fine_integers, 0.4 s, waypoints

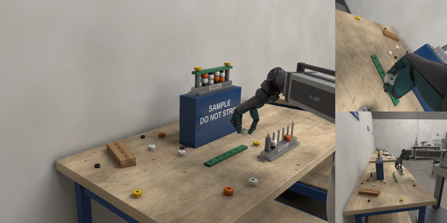R 427 -380 123, 1 0 -100, 98 18 1, 26, tips 15 25 122, 21 64 123, 4 66 122, -12 60 119, -28 62 108. Base. Camera 209 807 526, 39 -88 -27, -91 -41 0
42660,-38042,12289,20106,24094,143,2563,1468,2457,12174,2063,6417,12298,382,6624,12228,-1232,5971,11925,-2792,6177,10802,0,0,0

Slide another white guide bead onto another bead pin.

36213,-45524,14744,21691,22687,-4,1065,1676,3403,11989,2013,5632,12203,394,6565,12201,-1235,6016,11928,-2782,6228,10803,-1,-19,1
